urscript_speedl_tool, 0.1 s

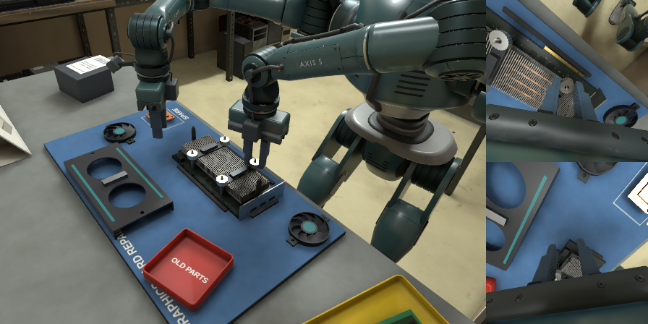R -160 449 666, 0 100 0, 5 0 100, 31. L 50 475 598, 0 100 0, 91 0 -42, 22. Base. Camera 544, 3 63 78, 100 -5 0

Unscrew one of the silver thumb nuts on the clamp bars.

speedl(in_tool([0.000, 0.000, 0.000, 0.00, 0.00, 0.00]), a=5) # right
rq_move(183) # right
speedl(in_tool([0.000, 0.000, 0.000, 0.00, 0.01, -1.85]), a=5) # left
rq_move(255) # left
set_base([0.000, 0.000, 0.00])
